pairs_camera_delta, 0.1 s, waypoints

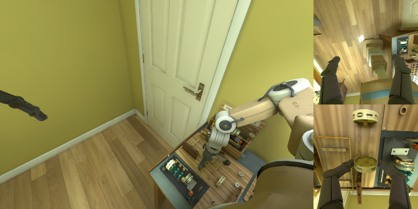R 255 311 674, 0 76 65, -78 41 -48, 52, tips 0 -34 146, 0 34 146. L -332 49 264, 0 76 64, 87 -32 38, 126, tips 0 75 146, 0 -74 147. Base. Head -30 40. Camera 738, 0 -76 -65

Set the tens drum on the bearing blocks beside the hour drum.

R: position x=-28 y=-7 z=+7 rotation rx=-0.1 ry=-0.5 rz=-0.4 grip=-15 thumb thumb_x=+0 thumb_y=+14 thumb_z=-3 index index_x=+0 index_y=-21 index_z=-5 | L: position x=-1 y=+0 z=+0 rotation rx=+0.1 ry=+0.0 rz=-0.1 | base forward=-15 left=-16 turn_left=-0.7 | head pan=+1.0 tilt=-0.5
